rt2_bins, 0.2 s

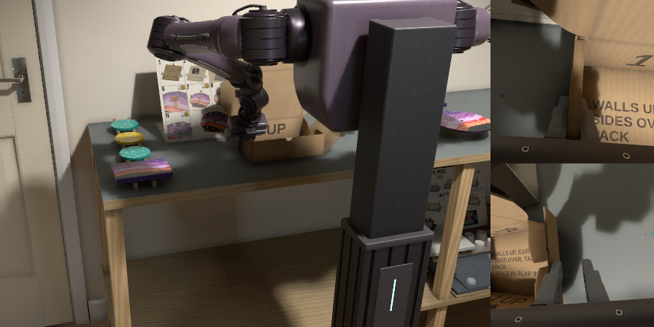R 523 -209 106, 34 39 -86, 0 -91 -41, 25. L 544 117 19, 51 0 -86, 0 -100 0, 9. Base. Camera -1032 618 695, 87 -28 -41, -30 -95 2

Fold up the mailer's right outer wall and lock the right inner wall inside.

0 130 143 137 131 128 128 122 128 128 128 128 128 128 237 128 128 128
